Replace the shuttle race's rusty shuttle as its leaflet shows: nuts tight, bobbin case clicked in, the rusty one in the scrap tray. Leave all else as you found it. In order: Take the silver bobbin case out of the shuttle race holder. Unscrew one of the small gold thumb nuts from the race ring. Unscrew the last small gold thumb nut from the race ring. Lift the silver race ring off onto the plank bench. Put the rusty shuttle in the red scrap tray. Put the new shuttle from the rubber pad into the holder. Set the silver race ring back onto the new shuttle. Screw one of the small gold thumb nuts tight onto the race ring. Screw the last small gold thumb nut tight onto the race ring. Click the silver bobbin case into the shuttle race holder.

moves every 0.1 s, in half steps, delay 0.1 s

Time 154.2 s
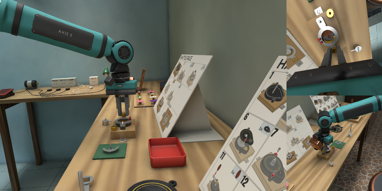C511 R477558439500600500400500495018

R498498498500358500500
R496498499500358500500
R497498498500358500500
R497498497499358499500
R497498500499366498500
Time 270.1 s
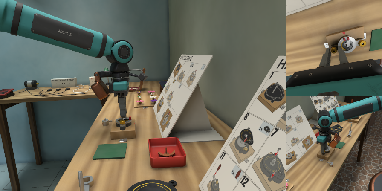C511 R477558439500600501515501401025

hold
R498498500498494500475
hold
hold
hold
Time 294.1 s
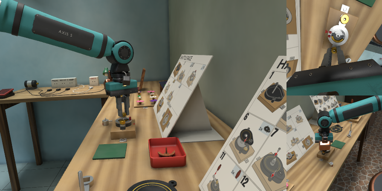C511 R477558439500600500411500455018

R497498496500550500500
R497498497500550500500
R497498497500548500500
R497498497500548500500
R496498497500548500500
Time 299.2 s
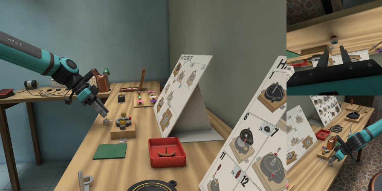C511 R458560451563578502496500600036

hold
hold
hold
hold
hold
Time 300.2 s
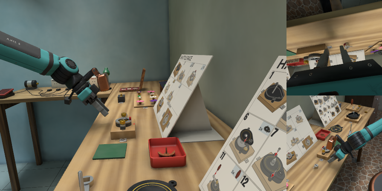C511 R459558453562578512480500598036

R533484533502438499500
R533488533503442497500
R532490532503444497500
R529494530502446496500
R529496529502446497500
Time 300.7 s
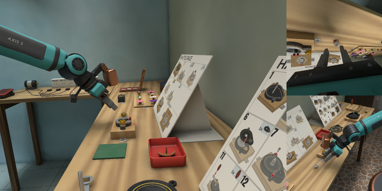C511 R466555460551577537442500581036

R530496530502444497500
R529502531503442497500
R530506532503440497500
R528512529504438499500
R520522523504438499500
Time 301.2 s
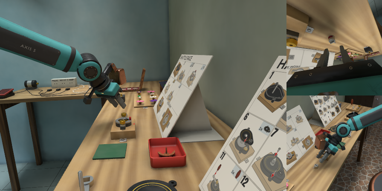C511 R472556466534577555415500553036

R512526514504446500500
R503520507504462498500
hold
hold
hold
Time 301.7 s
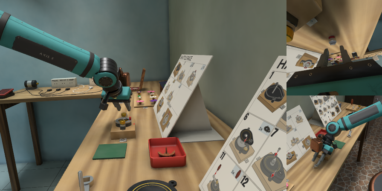C511 R475561469517575564403500526036

hold
R499512498
R499524498500502500500
R499532498
R498528499
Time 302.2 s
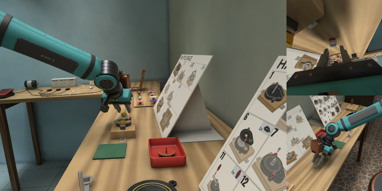C511 R475564469517575564403500526036

R498518499
hold
hold
R498498499500500500464
hold
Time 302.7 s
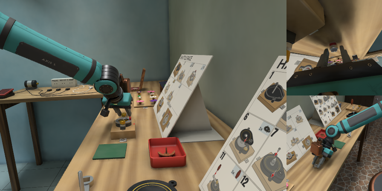C511 R475567469517575564403500526033

hold
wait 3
R498470499500508500500
R499442496500516500500
R500420485500536500500
R499418471499554498500
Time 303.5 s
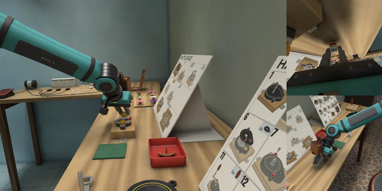C511 R475562468520575563405500531025

R503428454499566498500
R503450435501570497500
R508470417501570497500
R507482407502568499500
R507486406499568498500
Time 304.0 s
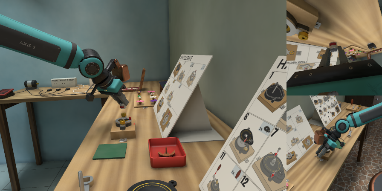C511 R476551457545575547428500570025

R507488405499568499500
R507490404498568499500
R508490398498570499500
R508494401498570499500
R508500419499560497500
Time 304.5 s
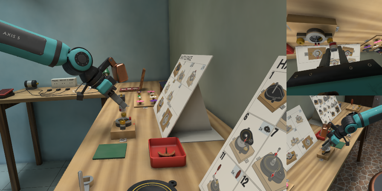C511 R478549438562576522468499595025

R504508443499546498500
R502508468498528498500
hold
R499502494500506500500
hold
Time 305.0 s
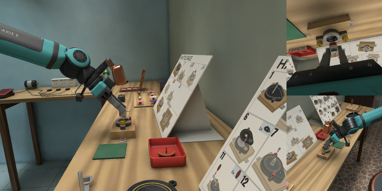C511 R479551429566575505493500600025

hold
hold
R498498498500504500500
R498502498500506500500
R498506500500506500500
R496508500500504500500
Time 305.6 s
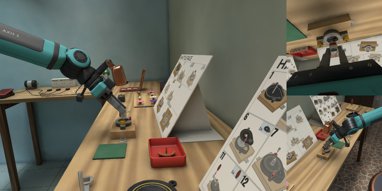C511 R479551429566575504495500600025

R496510498
R496512498
R498512498
R498512500
R498512500
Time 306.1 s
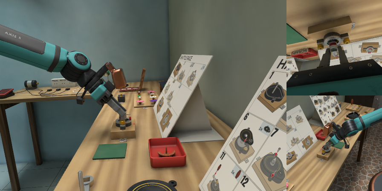C511 R479554429566575503496500600025

R498512500
R498512498
R498512498
R498508498
hold
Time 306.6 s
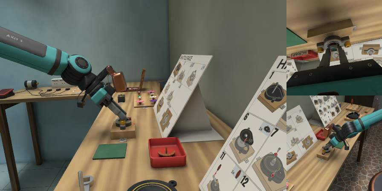C511 R479557429566575503496500600025

R498498498
hold
hold
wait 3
R498502500
R498506500
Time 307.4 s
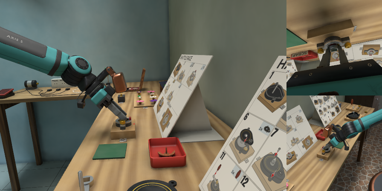C511 R479557429566575503496500600025

R498512500
R498516500
hold
hold
R496508498
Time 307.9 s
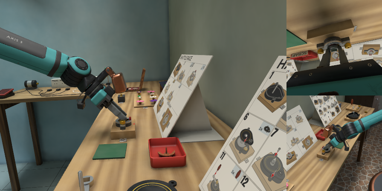C511 R479557429567574503496499600025

R496502498
R498498498
R496496498
R496494500
hold
hold
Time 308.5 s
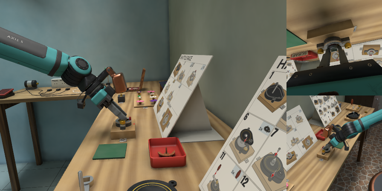C511 R479557429566575503496500600025

R496494498500500500511
hold
hold
hold
R500494500
R498476500
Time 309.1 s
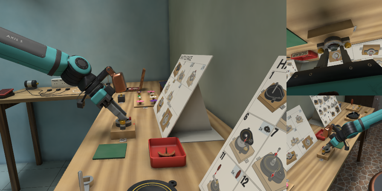C511 R479557429566575503496500600036

R496454500
R488428500
R478408497
R462400497
R450398496500500500534
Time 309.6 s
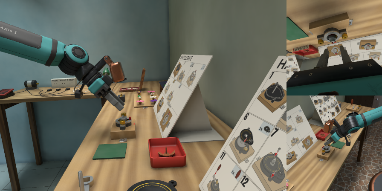C511 R476544429566575503496500600036

R446408498
R450422498
R464448499
R480472497
hold
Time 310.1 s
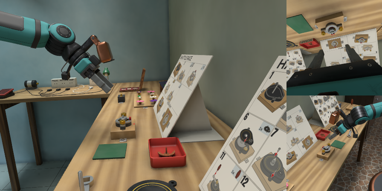C511 R467530428566575503496500600070

hold
hold
hold
hold
hold
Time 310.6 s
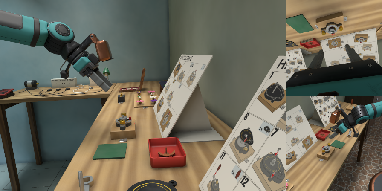C511 R467530428566575503496500600070

hold
hold
hold
hold
hold
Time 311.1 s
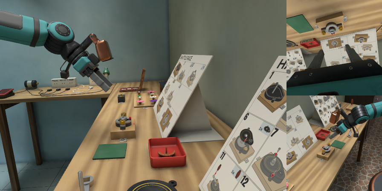C511 R467530428566575503496500600070

done
